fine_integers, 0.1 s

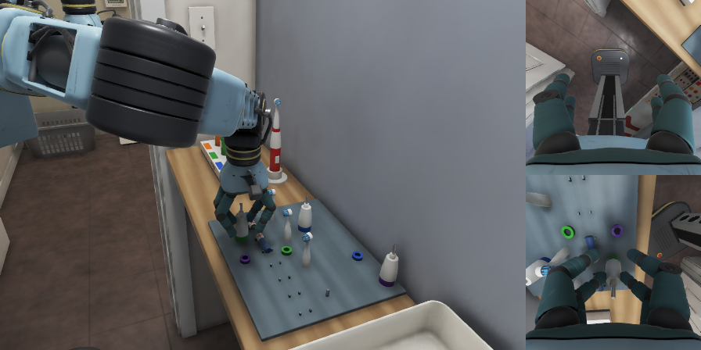R 297 -410 68, -1 0 -100, -78 63 1, 35, tips 19 -25 131, 19 26 131, -19 16 131, -19 -17 131. L 283 -35 278, 0 0 -100, 0 -100 0, 112, tips 19 66 131, 19 -66 131, -19 -66 131, -19 66 131. Base. Camera -175 -763 494, 73 48 -48, 56 -83 2
29733,-40987,6780,13472,-28312,-80,3490,1857,-2541,13135,1857,2569,13135,-1857,1633,13066,-1857,-1671,13070,28295,-3542,27776,-31392,1,30,11170,1857,6610,13104,1857,-6611,13102,-1857,-6611,13103,-1857,6614,13101,0,0,0

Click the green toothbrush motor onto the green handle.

32918,-37272,9207,11805,-28928,-768,3460,1857,-2545,13132,1857,2572,13129,-1857,-245,12346,-1857,226,12272,28301,-3517,27776,-31405,2,26,11170,1857,6610,13104,1857,-6611,13102,-1857,-6611,13103,-1857,6614,13101,11,18,-1
